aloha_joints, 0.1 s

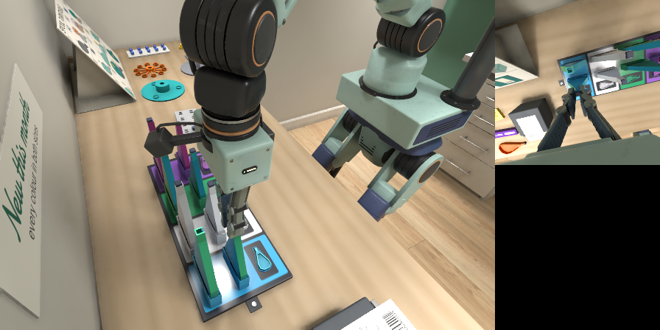R joints -4 46 30 72 -22 68 35, 590 216 174, 0 0 -100, 0 -100 0, 10. Torso joints 351. Base. Camera 699 458 543, -35 -64 -68, -89 45 3
[-0.066, 0.796, 0.521, 1.262, -0.392, 1.181, 0.605, 0.07, 0.351, 0.000, 0.000, 0.000]

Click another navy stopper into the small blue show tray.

[-0.066, 0.791, 0.521, 1.260, -0.388, 1.189, 0.603, 0.04, 0.351, 0.000, 0.000, 0.000]
